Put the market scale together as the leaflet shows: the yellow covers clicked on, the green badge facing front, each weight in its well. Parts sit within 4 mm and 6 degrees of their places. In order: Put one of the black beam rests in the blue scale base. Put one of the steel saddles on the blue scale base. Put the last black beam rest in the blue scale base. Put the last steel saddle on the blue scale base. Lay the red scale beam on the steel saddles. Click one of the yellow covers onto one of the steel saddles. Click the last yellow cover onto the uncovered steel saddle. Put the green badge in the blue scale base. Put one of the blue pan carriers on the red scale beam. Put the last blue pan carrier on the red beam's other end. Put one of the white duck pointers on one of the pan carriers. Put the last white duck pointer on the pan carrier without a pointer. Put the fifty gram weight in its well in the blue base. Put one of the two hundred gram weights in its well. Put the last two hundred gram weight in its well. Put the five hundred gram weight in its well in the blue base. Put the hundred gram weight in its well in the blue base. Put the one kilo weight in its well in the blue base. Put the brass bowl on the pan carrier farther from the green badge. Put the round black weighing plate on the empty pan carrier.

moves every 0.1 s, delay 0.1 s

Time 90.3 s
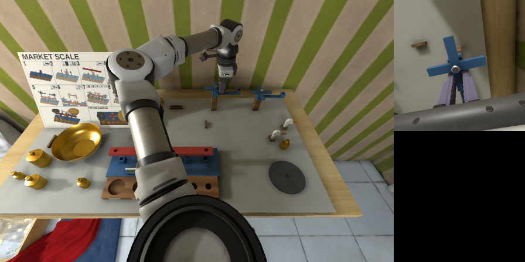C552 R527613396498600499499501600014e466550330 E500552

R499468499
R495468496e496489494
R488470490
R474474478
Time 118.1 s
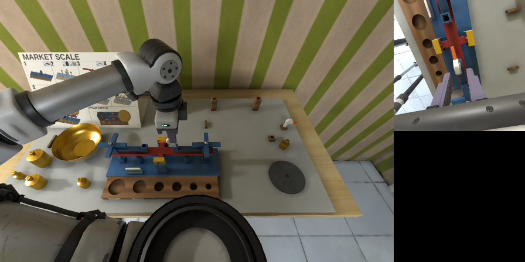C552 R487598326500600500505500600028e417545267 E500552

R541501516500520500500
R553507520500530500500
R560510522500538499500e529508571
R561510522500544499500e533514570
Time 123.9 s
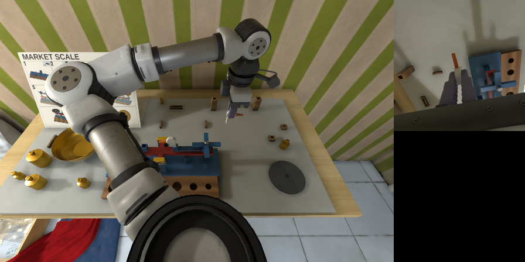C552 R522597344498600500502500400009e439551312 E500552

R439480481e456491443
R439481481e461489439
R438482481500500500500e465495438
R438484481e470495433
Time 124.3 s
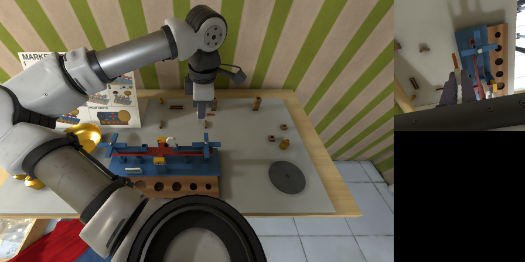C552 R494589335499600500501500400009e423549289 E500552

R437488481500500499500e475497431
R437492481e482494429
R441498482e487501438
R447506484e493501445
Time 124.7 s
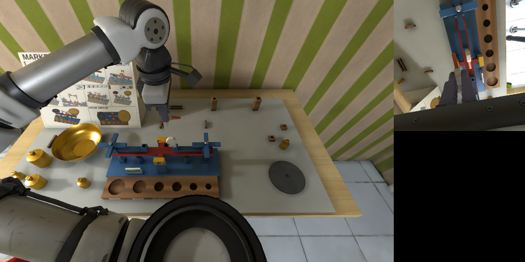C552 R473586329500600500501500400009e415547262 E500552

R459517487e496503456
R470524491e497506468
R484528495500501500500e496512482
R493527498
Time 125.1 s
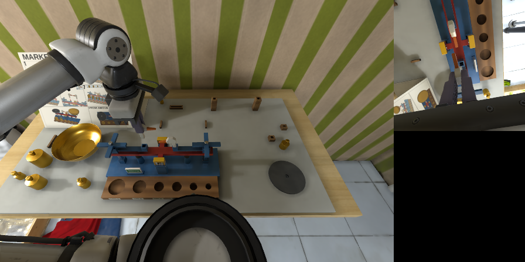C552 R460595324500600500501500400009e413550248 E500552

R498518500
hold
hold
hold
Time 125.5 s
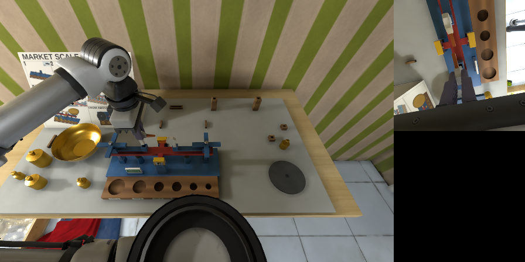C552 R459599324500600500500500400009e413553248 E500552

R500501499
R501503498501501500500
R501504498
R500504500
R500504500
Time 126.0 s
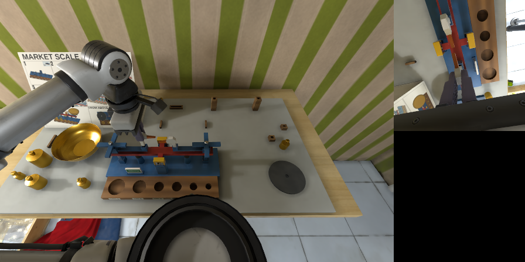C552 R460600324500600501500501400009e413554247 E500552

R500504500
R500503500
R500504500
R499506501
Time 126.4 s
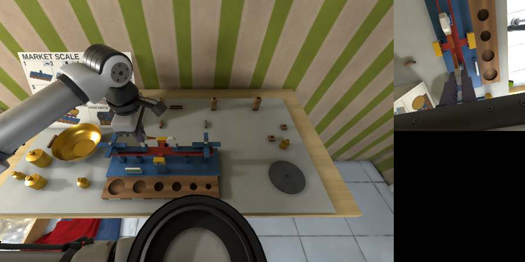C552 R460602324500600501500501400009e412554247 E500552

R499508501
R499508501
R499508500
hold
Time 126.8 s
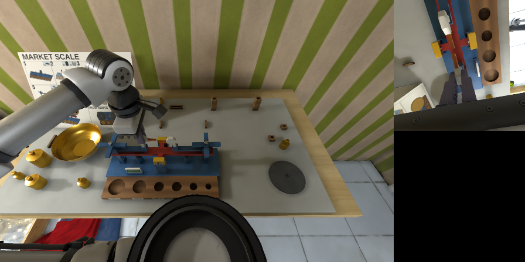C552 R459605324500600501500501400009e412556247 E500552

hold
hold
R500500500500500501513
hold
hold
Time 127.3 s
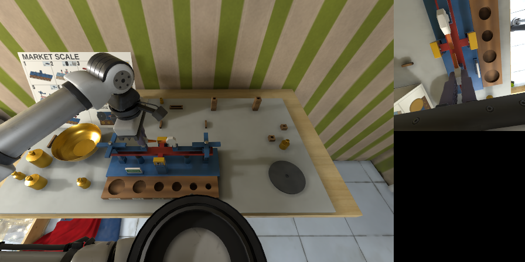C552 R459606324500600501500501400009e412556247 E500552

hold
hold
hold
hold
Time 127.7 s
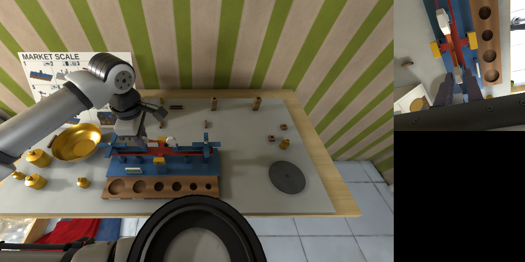C552 R459606324500600501500501400022e412556247 E500552

hold
R500490500
R500481502500500500511
R503480507
R506486515
R510493525
